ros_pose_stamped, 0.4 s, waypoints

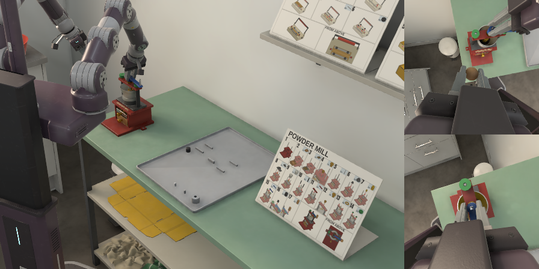R 585 -17 1072, 24 39 -89, 85 -53 0, 23. L 510 139 1161, 33 -33 -88, -70 -71 0, 27. Base. Camera -1491 -1363 2276, 77 37 -52, 43 -90 0
right_pose: {position: {x: 0.5847, y: -0.0165, z: 1.0722}, orientation: {x: -0.849, y: -0.473, z: -0.206, w: 0.117}}
right_gripper: {position: 0.0227}
left_pose: {position: {x: 0.5097, y: 0.1389, z: 1.1605}, orientation: {x: 0.897, y: -0.370, z: 0.222, w: 0.093}}
left_gripper: {position: 0.0270}
base: {forward: 0.0000, left: 0.0000, turn_left: 0.000}

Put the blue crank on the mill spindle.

right_pose: {position: {x: 0.5846, y: -0.0168, z: 1.0720}, orientation: {x: -0.849, y: -0.472, z: -0.206, w: 0.116}}
right_gripper: {position: 0.0327}
left_pose: {position: {x: 0.5094, y: 0.1387, z: 1.1608}, orientation: {x: 0.897, y: -0.370, z: 0.222, w: 0.093}}
left_gripper: {position: 0.0005}
base: {forward: 0.0000, left: -0.0001, turn_left: 0.000}
